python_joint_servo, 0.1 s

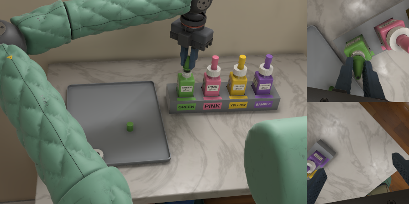R joints 118 46 -96 98 -69 101 -107, 760 -237 281, 0 0 -100, -34 -94 0, 110. L joints 110 45 -98 107 105 -92 30, 737 184 155, 0 0 -100, -51 -86 0, 17. Torso joints 504. Camera -261 214 829, 77 5 -64, 10 -99 4
right.servo_j([2.061, 0.802, -1.683, 1.714, -1.208, 1.757, -1.864])
right.gripper.move(0.110)
left.servo_j([1.927, 0.793, -1.708, 1.871, 1.831, -1.609, 0.532])
left.gripper.move(0.017)
torso.move(0.504)

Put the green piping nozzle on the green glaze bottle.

left.servo_j([1.915, 0.796, -1.711, 1.876, 1.821, -1.600, 0.534])
left.gripper.move(0.014)
